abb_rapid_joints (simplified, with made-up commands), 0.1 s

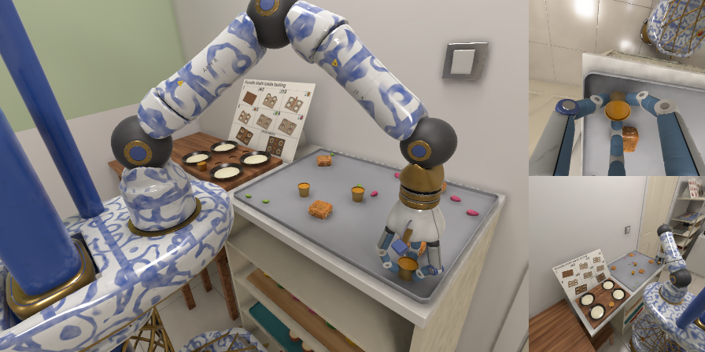R joints 29 51 -38 94 40 49 -155, 343 -418 32, 1 0 -100, 34 94 0, 28, tips 0 -21 147, 20 12 146, -20 11 146. Torso joints 585. Base. Camera -90 -569 460, 54 70 -46, 75 -65 -11
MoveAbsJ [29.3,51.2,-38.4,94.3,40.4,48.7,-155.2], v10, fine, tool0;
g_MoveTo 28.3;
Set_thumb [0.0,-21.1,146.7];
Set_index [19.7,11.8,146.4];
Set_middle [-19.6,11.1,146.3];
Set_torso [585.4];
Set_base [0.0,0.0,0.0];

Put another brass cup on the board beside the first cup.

MoveAbsJ [28.7,49.7,-39.1,94.8,39.4,49.6,-154.6], v60, fine, tool0;
g_MoveTo 13.6;
Set_thumb [0.0,-16.8,145.3];
Set_index [14.7,8.8,144.4];
Set_middle [-14.8,8.3,144.5];
Set_base [0.1,0.0,0.0];
